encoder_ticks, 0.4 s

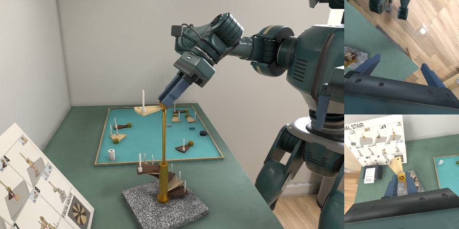R joints 96 30 -82 97 -126 98 83, 583 -152 312, 62 -25 -74, -38 -93 0, 22. L joints 97 47 -74 117 -76 106 -107, 379 174 292, 0 0 -100, 0 100 0, 110. Torso joints 362. Base. Camera 936 307 504, -59 -72 -37, -78 62 2
3142,2389,1115,3156,614,3161,2997,22,3151,2578,1207,3374,1184,3259,827,110,362,0,0,2048

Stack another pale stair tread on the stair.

3080,2399,1082,3178,559,3120,3036,0,3151,2578,1206,3373,1184,3259,827,110,362,0,0,2048
